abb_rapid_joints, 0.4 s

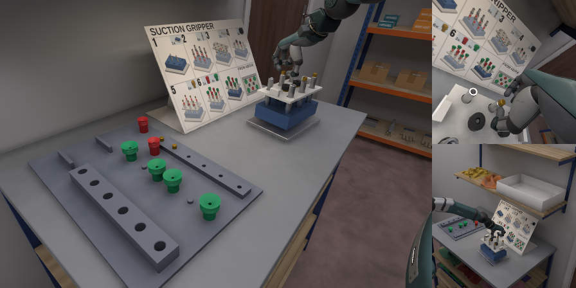R joints 19 12 107 21 0, 592 -168 148, 5 -2 -100, 94 -33 5, 16, tips 17 25 107, 17 68 107, 6 44 68. Torso joints 480. Base. Camera 224 507 365, 57 -62 -54, -71 -70 5
MoveAbsJ [19.0,11.6,107.2,21.2,0.1], vmax, fine, tool0;
g_MoveTo 16.2;
Set_thumb [17.3,24.8,107.0];
Set_index [17.4,68.3,107.4];
Set_middle [6.3,43.6,68.3];
Set_torso [480.0];
Set_base [0.0,0.0,0.0];

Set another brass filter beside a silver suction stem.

MoveAbsJ [19.0,10.9,106.3,22.8,0.2], vmax, fine, tool0;
g_MoveTo 14.2;
Set_thumb [17.8,26.1,106.4];
Set_index [17.4,67.7,107.4];
Set_middle [6.3,43.5,73.7];
